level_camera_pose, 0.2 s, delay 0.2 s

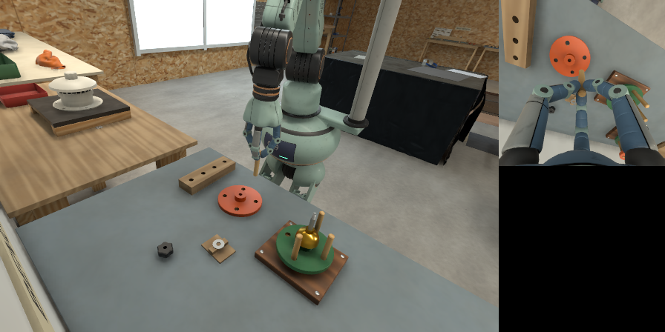R 52 333 573, 0 100 1, 70 1 -72, 6, tips 0 -11 145, 10 5 145, -10 5 145. Base. Camera 1312, 5 55 84, 100 -9 0
R513583393500600501570501428006t500500500i500500500m500500500 B500500500

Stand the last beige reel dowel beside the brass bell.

R525586370501600500575500433018t500521487i473484478m527485479
